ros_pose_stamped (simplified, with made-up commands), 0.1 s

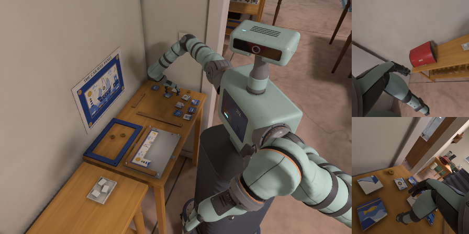R 132 -625 66, -7 -11 -99, -88 48 0, 56, tips 12 5 104, 18 74 105, 3 74 106. L 377 413 575, 0 0 -100, -100 0 0, 81, tips 13 10 103, 18 -89 104, 3 -90 105. Base. Camera 511 601 1092, -23 -68 -70, -95 31 0
right_pose: {position: {x: 0.1320, y: -0.6245, z: 0.0660}, orientation: {x: 0.509, y: -0.858, z: 0.032, w: 0.057}}
right_gripper: {position: 0.0562}
right_thumb: {thumb_x: 0.0121, thumb_y: 0.0050, thumb_z: 0.1044}
right_index: {index_x: 0.0178, index_y: 0.0738, index_z: 0.1055}
right_middle: {middle_x: 0.0031, middle_y: 0.0738, middle_z: 0.1056}
left_pose: {position: {x: 0.3773, y: 0.4135, z: 0.5753}, orientation: {x: -0.707, y: 0.708, z: -0.001, w: 0.000}}
left_gripper: {position: 0.0806}
left_thumb: {thumb_x: 0.0127, thumb_y: 0.0104, thumb_z: 0.1033}
left_index: {index_x: 0.0178, index_y: -0.0891, index_z: 0.1042}
left_middle: {middle_x: 0.0034, middle_y: -0.0896, middle_z: 0.1052}
base: {forward: 0.0000, left: 0.0000, turn_left: 0.000}

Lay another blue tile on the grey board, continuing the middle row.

right_pose: {position: {x: 0.1009, y: -0.6740, z: 0.0644}, orientation: {x: 0.448, y: -0.891, z: 0.031, w: 0.063}}
right_gripper: {position: 0.0564}
right_thumb: {thumb_x: 0.0123, thumb_y: 0.0049, thumb_z: 0.1044}
right_index: {index_x: 0.0178, index_y: 0.0740, index_z: 0.1055}
right_middle: {middle_x: 0.0032, middle_y: 0.0735, middle_z: 0.1056}
left_pose: {position: {x: 0.3774, y: 0.4134, z: 0.5753}, orientation: {x: -0.707, y: 0.707, z: 0.000, w: 0.000}}
